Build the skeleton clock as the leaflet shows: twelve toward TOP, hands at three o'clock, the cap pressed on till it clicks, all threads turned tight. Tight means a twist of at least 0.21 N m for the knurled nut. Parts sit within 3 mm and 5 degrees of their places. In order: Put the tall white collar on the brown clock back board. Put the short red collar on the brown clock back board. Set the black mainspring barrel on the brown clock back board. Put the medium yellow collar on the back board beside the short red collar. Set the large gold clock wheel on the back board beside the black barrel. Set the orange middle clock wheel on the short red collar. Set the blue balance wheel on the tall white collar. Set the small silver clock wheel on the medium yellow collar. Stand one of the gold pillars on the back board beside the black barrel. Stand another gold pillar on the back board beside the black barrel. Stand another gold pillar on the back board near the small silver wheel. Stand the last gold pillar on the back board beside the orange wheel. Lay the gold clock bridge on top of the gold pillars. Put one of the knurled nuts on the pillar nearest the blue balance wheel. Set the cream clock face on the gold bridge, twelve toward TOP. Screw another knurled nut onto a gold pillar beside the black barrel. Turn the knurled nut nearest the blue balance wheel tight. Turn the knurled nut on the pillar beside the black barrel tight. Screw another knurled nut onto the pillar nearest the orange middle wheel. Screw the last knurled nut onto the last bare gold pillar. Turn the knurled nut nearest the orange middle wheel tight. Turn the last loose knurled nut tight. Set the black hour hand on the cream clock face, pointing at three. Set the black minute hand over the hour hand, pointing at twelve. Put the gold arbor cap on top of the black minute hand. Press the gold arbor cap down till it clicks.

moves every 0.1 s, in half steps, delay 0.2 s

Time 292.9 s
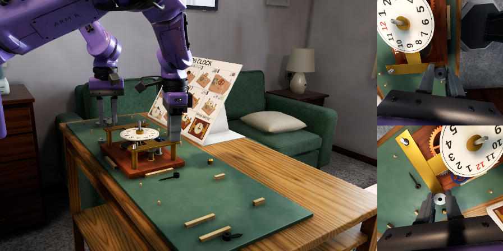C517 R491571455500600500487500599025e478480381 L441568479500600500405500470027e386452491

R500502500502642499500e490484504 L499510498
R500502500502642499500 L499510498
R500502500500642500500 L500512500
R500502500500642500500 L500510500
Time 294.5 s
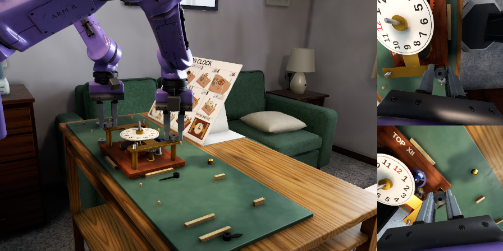C517 R491571455500600500600500499025e476476383 L441571479500600500405500470027e388453491

R500502500500630500500 L500502500500622500500
R500502500500642500500 L500502500500632500500e488528576
R500502500500646500500 L500502500500636500500
R500502500500646500500e480476517 L500502500498636501500
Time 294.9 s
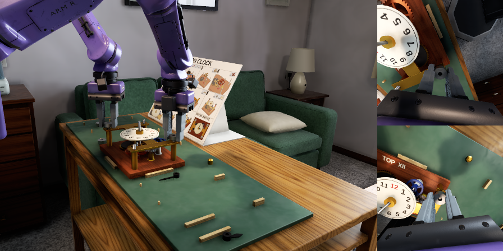C517 R491571455500600500582500443025e474474384 L441571479500600500403500525027e388456499

R500502500500648500500 L500502500498638501500
R500502500500648500500 L498502501498638501500e486548572
R500502500500648500500 L498502501500638500500
R500502500500646500500 L498502501500636500500e487550562
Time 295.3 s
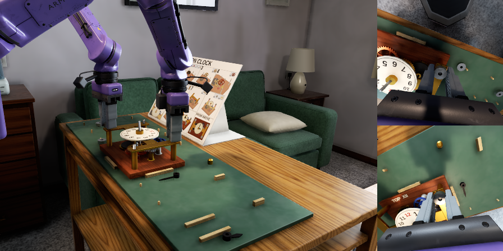C517 R491571455500600500514500401025e471471387 L441571479500600500449500586027e386463511

R500502500500646500500 L498502501500636500500
R500502500500646500500e469474526 L498502501500636500500e490552553
R500502500500648500500 L498502501500638500500
R500502500500640500500 L498502501500638500500e490550541
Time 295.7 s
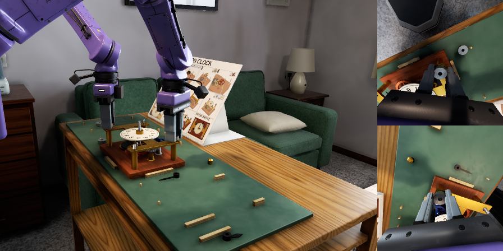C517 R491571455500600500437500423025e468468391 L441571479500600500524500597027e385471520

R500502500500602500500 L498502501500638500500
L498502501500638500500e490548534
L498502501500638500500
R500502500500506500500 L498502501500638500500e492546526
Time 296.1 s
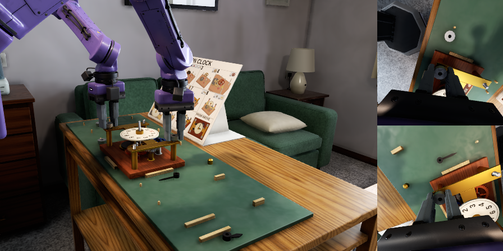C517 R491571455500600500404500472025e464466394 L441571479500600500580500561027e384477526

L498502501500638500500
L498502501500638500500e492544521
L498502501500638500500
L498502501500638500500e493544519
